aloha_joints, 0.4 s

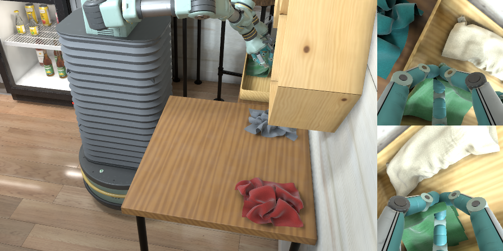R joints 101 -2 -125 74 -123 58 45, 662 47 69, 56 5 -83, -71 -48 -51, 1, tips 0 -9 145, 5 3 144, -9 5 144. L joints 89 33 -103 92 -143 69 23, 662 166 70, 56 -5 -83, 71 -48 51, 3, tips 0 7 147, 9 -5 146, -9 -7 146. Torso joints 262. Base. Camera 621 -1411 846, -16 77 -62, 98 21 0
[1.552, 0.584, -1.796, 1.612, -2.493, 1.210, 0.398, 0.02, 0.000, 0.007, 0.147, 0.009, -0.005, 0.146, -0.009, -0.007, 0.146, 1.756, -0.030, -2.186, 1.292, -2.145, 1.006, 0.783, 0.01, 0.000, -0.009, 0.145, 0.005, 0.003, 0.144, -0.009, 0.005, 0.144, 0.262, 0.000, 0.000, 0.000]

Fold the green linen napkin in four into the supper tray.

[1.519, 0.538, -1.783, 1.469, -2.411, 1.160, 0.310, 0.00, 0.000, -0.007, 0.139, -0.006, 0.004, 0.136, 0.007, 0.004, 0.136, 1.689, -0.060, -2.169, 1.122, -2.046, 0.984, 0.622, 0.00, 0.000, 0.000, 0.140, -0.007, -0.004, 0.136, 0.001, -0.001, 0.138, 0.262, 0.000, 0.000, 0.000]
